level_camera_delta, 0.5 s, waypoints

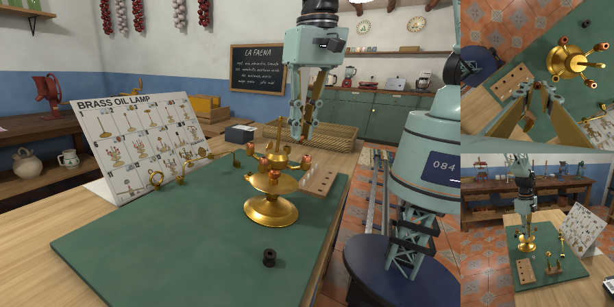R 196 147 581, 1 100 1, -98 2 -20, 18. Camera 355, 1 35 94, 100 -3 0

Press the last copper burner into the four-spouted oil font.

R458491469499500501491
